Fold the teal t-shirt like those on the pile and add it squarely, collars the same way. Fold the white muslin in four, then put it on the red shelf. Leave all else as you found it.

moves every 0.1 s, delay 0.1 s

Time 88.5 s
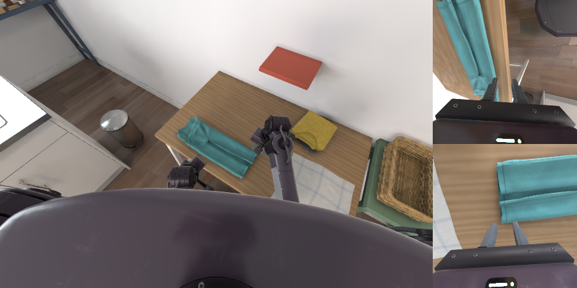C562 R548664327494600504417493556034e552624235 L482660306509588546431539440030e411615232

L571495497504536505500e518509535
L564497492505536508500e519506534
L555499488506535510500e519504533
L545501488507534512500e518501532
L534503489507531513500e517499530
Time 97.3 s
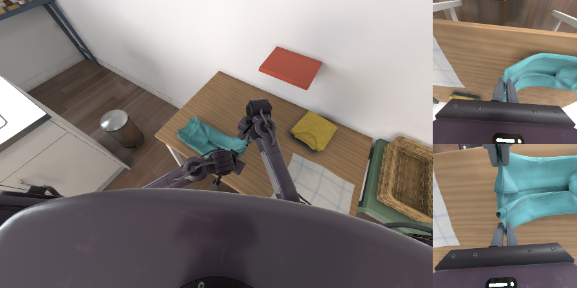C562 R536656335503600498418504556007e556621250 L519656310529588537417503556006e422620253

hold
R500499499
R500499499500500499500
B502503500
B507513500
B514526500
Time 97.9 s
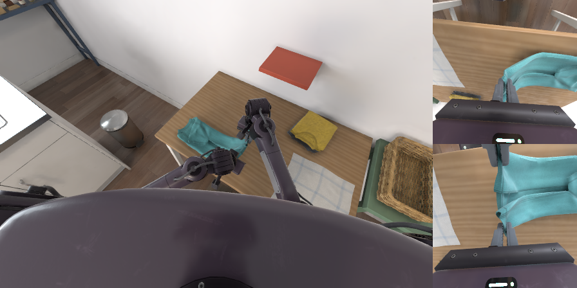C562 R536656335504600498418505556007e555621251 L518655310528588537417503556006e421620253

B520537500
B525545500
B527549500
B527548500
B524542500
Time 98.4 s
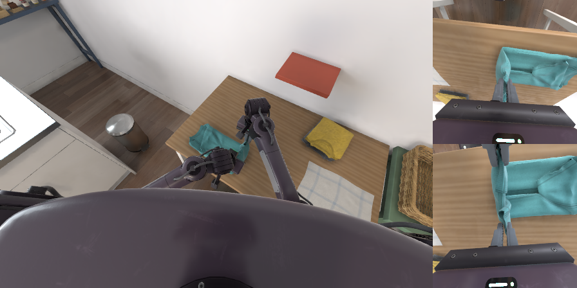C562 R536656335504600497418505556007e556621251 L518656310529588537417503556006e422620252

B519534500
B512522500
B505509500
hold
hold
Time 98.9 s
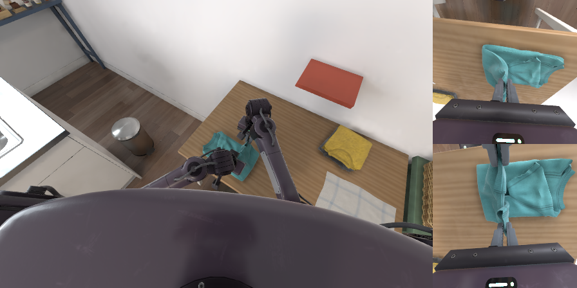C562 R537656334504600497418505556007e558621249 L520655309529588537417504556006e424620252

hold
hold
hold
hold
hold
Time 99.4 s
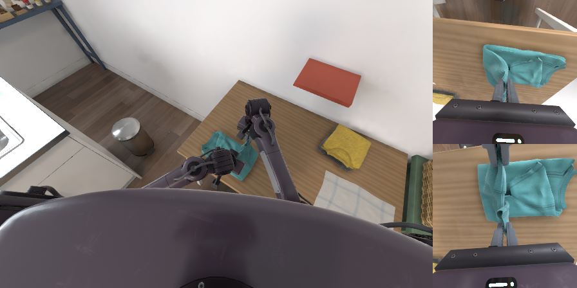C562 R536656335504600497418505556007e556621251 L519655310529588537417503556006e422620253

hold
hold
hold
hold
B504506500
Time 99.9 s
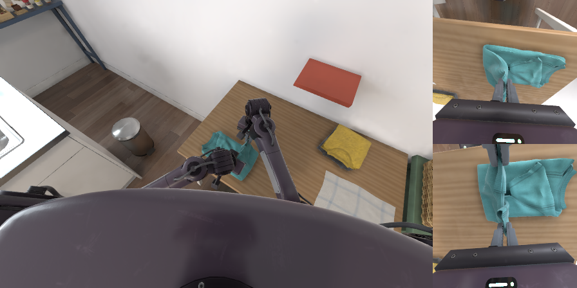C562 R536656335504600497418505556007e556621251 L518655310528588537417503556006e422620253

B511518500
B518531500
B523540500
B525543501
B523540501
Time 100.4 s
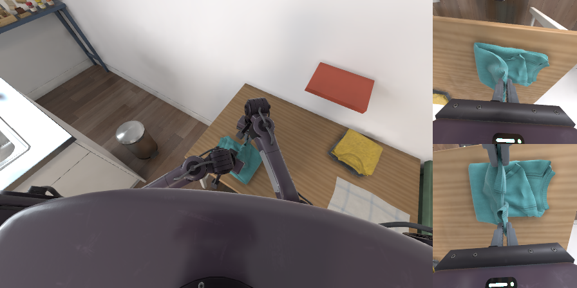C562 R535656336504600497418505556007e558621250 L518656311528588537417503556006e424620251

B517530500
B509516499
hold
hold
hold
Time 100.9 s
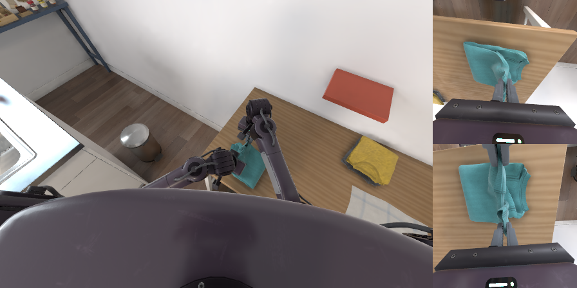C562 R537656334504600498418505556007e557621250 L519655309529588537417503556006e423620253

hold
hold
hold
hold
hold
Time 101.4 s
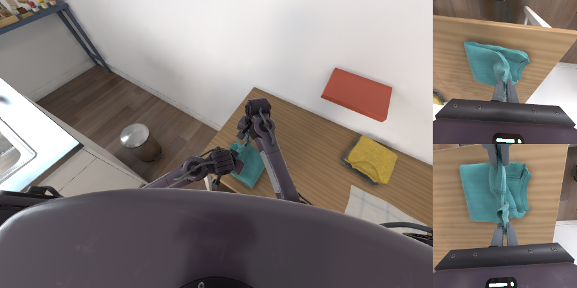C562 R536656335504600497418505556007e556621250 L519655310529588537417503556006e422620252

hold
hold
R499501500499500499500 L499501500499500499500
R497503501498500497500 L498503501498500497500
R496505502498500496500 L498505501498500496500
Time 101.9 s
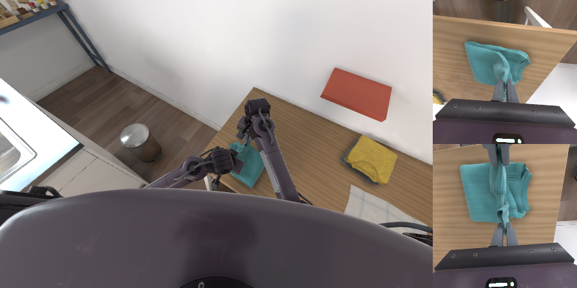C562 R536657335505600496418506556007e556621251 L518656311530588536417505556006e422620252

R496506502497500496500 L497507501497500495500
R495507502496500495500 L496508502497500494500
R495508503497500494500 L495508502497500494500
R495508503497500494500 L495508503496500494500
R495508502496500495500 L495509502496500494500
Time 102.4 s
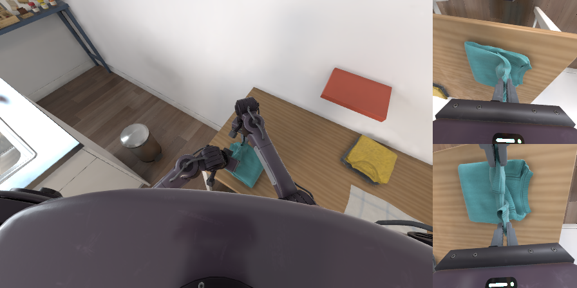C562 R533661337515598490419518556007e557619258 L516660312539587531419517556006e427622239

R495507502496500495500 L496509502496500494500
R496507503496500494500 L496508502496499494500
R496508502496499494500 L495508502496499494500
R496508502497499495500 L495508502496500494490e522500492
R495507502497500495500 L496508501496500494500e522500496
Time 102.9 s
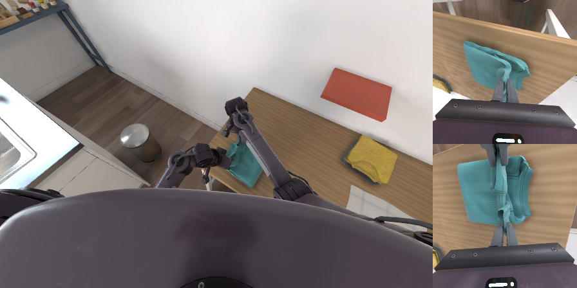C562 R531666339526595483421531553007e555616265 L514665314549584524421531553006e437622229

R496507502496500495500 L497508501496500495500e517501500
R496507502496500495500 L497508501496500495500
R496507502497500494500 L497507502496500495500
R496507501497500494500 L496507502496500495500
R497507501497500495500 L496507502497500494500
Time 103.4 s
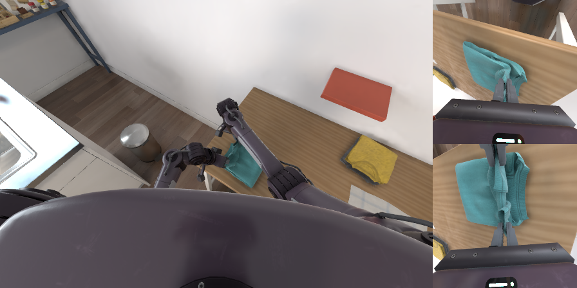C562 R528670340536590476425543550007e550611272 L512670315557580518425543550005e446622228

R496507501496500495500 L497508501497500494500
R497507501496500495500 L497507501496500494500
R497506501497500495500 L497506501496500495500
R498505501498500495500 L498506501497500496500
L499505500498500496500
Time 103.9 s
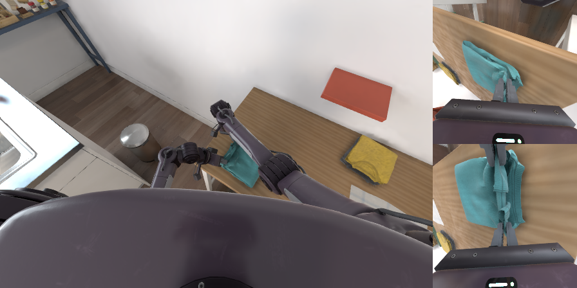C562 R527675341545584470430554547006e543605280 L510674316566574512430554547005e448623232

L499503499498500497500
R501499498500500500500 L500501499
hold
hold
L500499499500500500506
R500498499500500501505 L500498499501500501510
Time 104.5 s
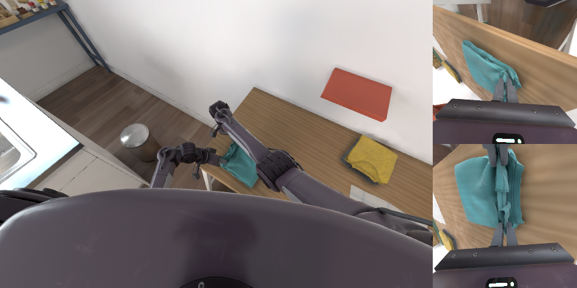C562 R527675342546583469431555547006e541603281 L509675316568572511432557546005e448623234

L500498499501500501503
R501498498501500501500 L500498499501501501507
R500497499501500501500 L500497500501501502500
R500498499501500501511 L500497500501500502500
R499498500501500502500 L499497500501500501506
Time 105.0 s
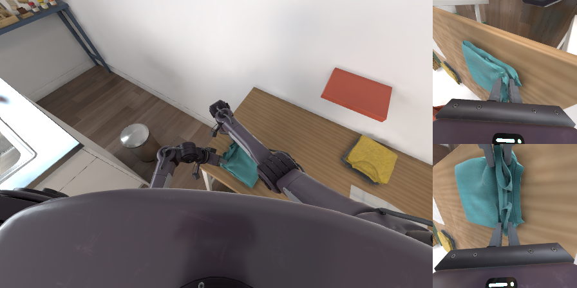C562 R526674342545584470430554547012e542604280 L509674317567574511431555547011e447623234

R499498500501500502505 L498498500501500501515
R499498500 L498498501501500502500
R499499500501500501505 L499498500501500502505
R498499501 L499498500502500502500
R498499501501500502500 L498499500502500502500
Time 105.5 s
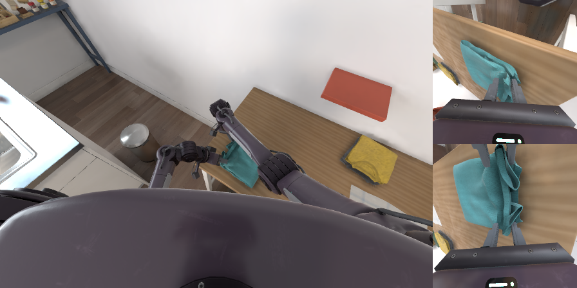C562 R525674342542586471429551548027e542604280 L508673317564575513429552548027e447623234

R496499501502500503500 L496500502502500503500
R496499501503500505503 L495500503503500505503
R494499503504500506500 L493500504504500506500
R493500504504500505500 L492500504504500506500
R494500503502500503500 L495500503
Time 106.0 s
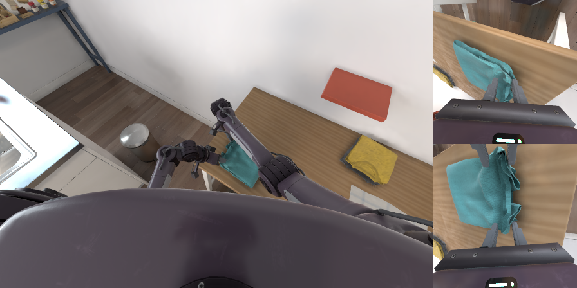C562 R523674344536590475425544550030e543606278 L506673319559579517426544551030e445623233

L498500501501500501500
R500499500501500501500
R497499501502500503500 L497499501502500502500
R493500504503500504500 L493500504503500505500e497500500
R494500503503500503500 L494500503503500504500
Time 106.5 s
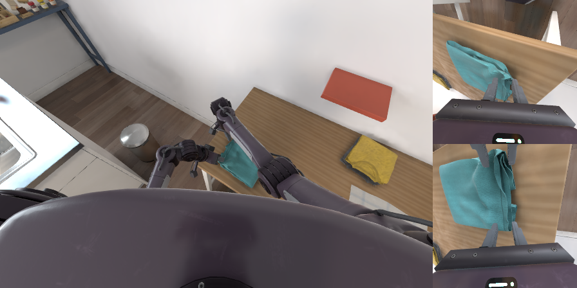C562 R521674346532592478423539551030e542606277 L503674320555581519424539552030e443623232

hold
R500499499500500501503 L500499499500500500503
R498499500501500502500 L498500501501500502500
R495500503503500504505 L495501504503500505505
R494500503504500506500e503502499 L494500504504500506500
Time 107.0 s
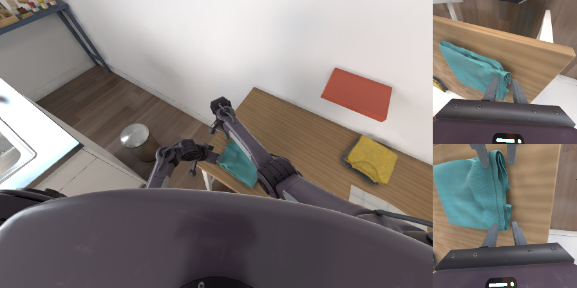C562 R518674347528594481422534553030e542606277 L501674322551583522422534553030e442623232

R495499502504500506505e504503497 L495499502504500505503
R498497501504500506500 L497497500503500505500
R500494500503500505500 L499494499503500504500
R500494499 L500494500
L501497499501500501500
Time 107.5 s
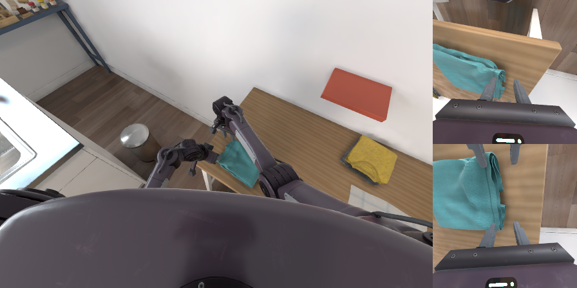C562 R516674349518597487419522554038e544609274 L499673323543586527420523555038e436623231

Re500496505
L500500500
Re500495508
R500498499501500501503 L500498499500500500503
R500493500502500502500e500498503 L500493499501500502500
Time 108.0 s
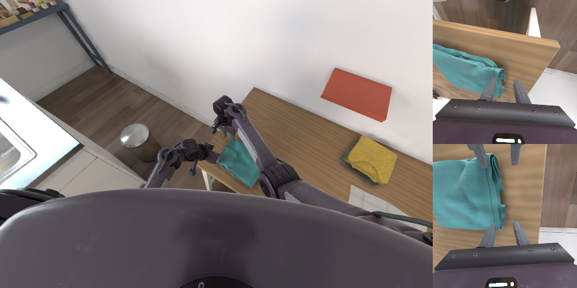C562 R516673349518598487419522554038e544608275 L499672324542586528419522555038e436623232

R500490499502500503500 L500489499502500503500
R500491499e499498502 L500493499502500502500
Re499494508
Re500491511 L500499499
Re500490512
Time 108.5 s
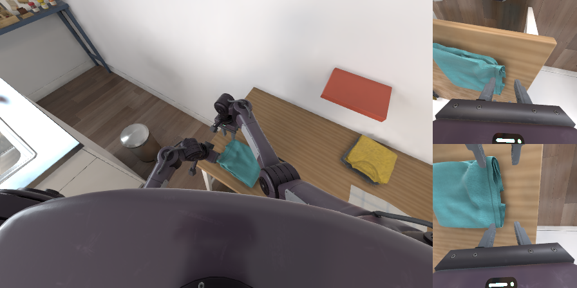C562 R516670349515598490418518555041e543608276 L499669324540587530419518555041e434622232

Re501489513
Re501489514
R501497499500500501503e501490511 L500497499500500501503
R501491499501500502500e499496504 L500492500501500502500
R500489499501500502500e497499500 L501490500502500502500
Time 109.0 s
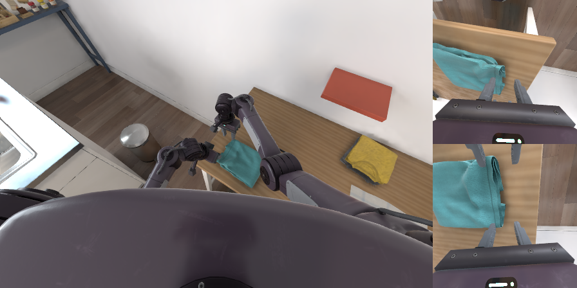C562 R516670349515598490418518555041e544603281 L499669324540587530419518555041e435622231

R500493498e499497503 L500494499
Re501493508
R501498499500500501500e502493508 L501498499
R501495499501500501500e500497503 L501495499501500501500
R501493499501500501500 L501494499501500502500
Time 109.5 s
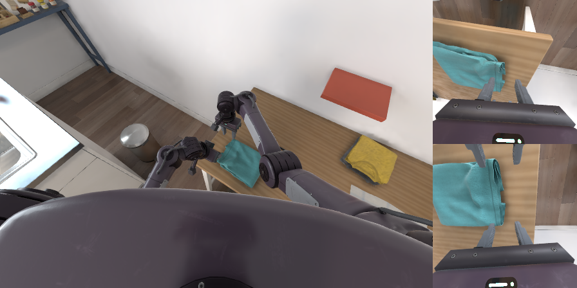C562 R516667349512599491418515555044e543602283 L499666324538587531418516556044e434622231

L500496499
R500498498
hold
hold
hold
hold
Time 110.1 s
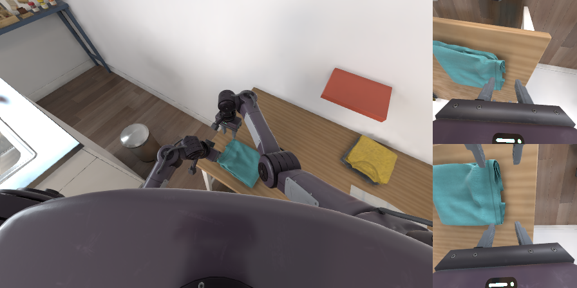C562 R516665349512599492418514555044e542602282 L498665324537588532418514556044e434622232

R501498498 L501499498
R501498497
L501500499
R501499498
hold
hold
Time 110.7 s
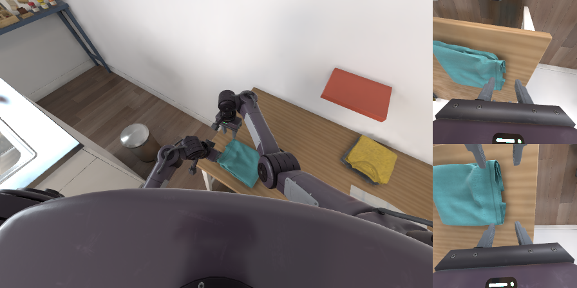C562 R516665349512599492418514555044e542602282 L499665324537588532418514556044e434622232

hold
R500499499
R500499499500498500500
R500499500500496501500
R500499500500495501500e502501500
R500499500500494500500
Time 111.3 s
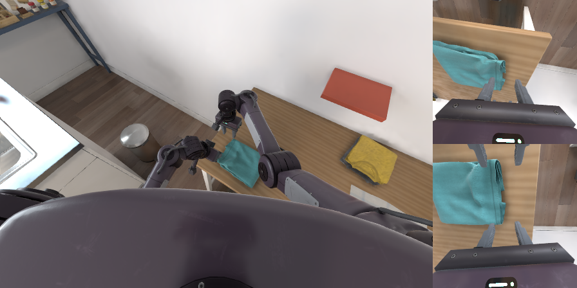C562 R516665349511599492415514552044e542602282 L499665324537588532418514556044e434622232

R500499500499493500500e501501500
R500499501499492501500
R499500501499491501500e502501499
R499499502499489501500e502502498
R499499502500488502500e502502499
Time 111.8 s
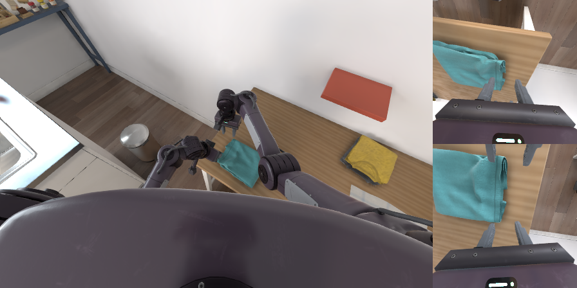C562 R515665350512599492408514537044e542603281 L499665324537588532418514556044e434622232

R499499503500487502500e502501499
R499500503499486501500e502501499
R498500504500485501500e502501499
R498499504500484502500e502502499
R498499504500483502500e502502498
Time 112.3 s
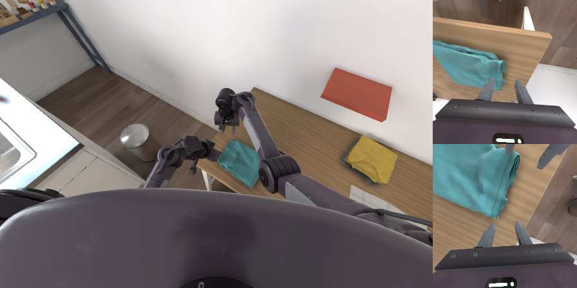C562 R514666353511599494401511511044e543605280 L499665324537588532418514556044e434622232

R499499504500483501500e502502498
R500499505501482501500e502502498
R499499505501480502500e502502498
R500499504500479501500e502502498
R501499503500478501500e502503497
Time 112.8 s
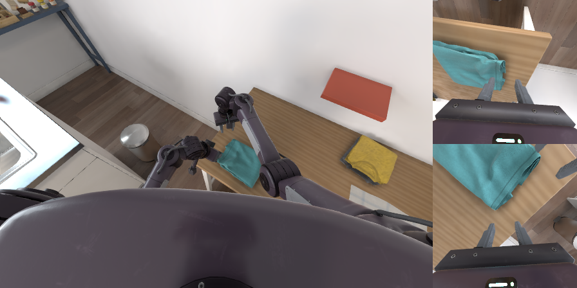C562 R513665356509600497403508476044e544606278 L499665324537588532418514556044e434622232

R501499502501477501500
R501499501500476500500e502503496
R502499500499474500500
R502499498499473501500e502504495
R503499497499473500500
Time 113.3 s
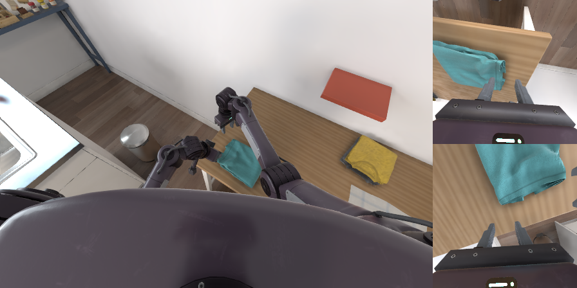C562 R514665357508600501425507434044e544608275 L499665324537588532418514556044e434622232

R504500495499473500500e502505494
R504500494498472500500e502505493
R504500493498472500500e501504494
R505500493498472500500e502504495
R505500493497472500500e501504495
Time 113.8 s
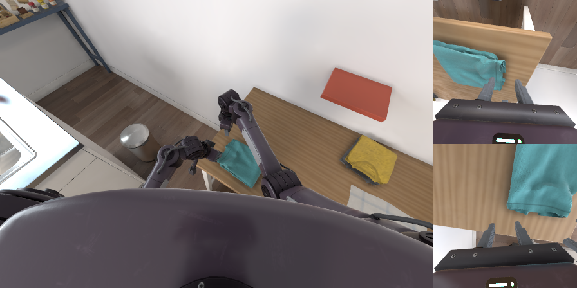C562 R516666355507600501469504405044e545612271 L499665324537588532418514556044e434622232

R504500492497473500500e501503494
R504500492498473500500e501503494
R504500492498474500500e501503495
R504500492497475501500e501503495
R505500492497476501500
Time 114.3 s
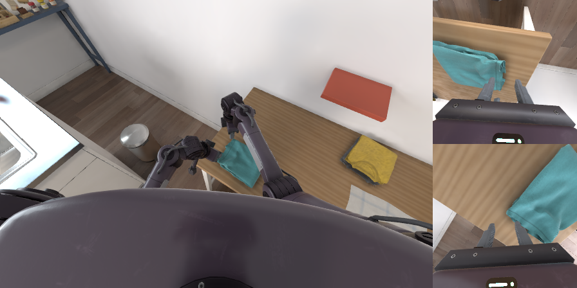C562 R518666351507600500520499402044e546614267 L499665324537588532418514556044e434622232

R504500492498477500500
R504500493498479500500
R503499494498481501500
R503500494499482501500
R503500493499483501500e502503495
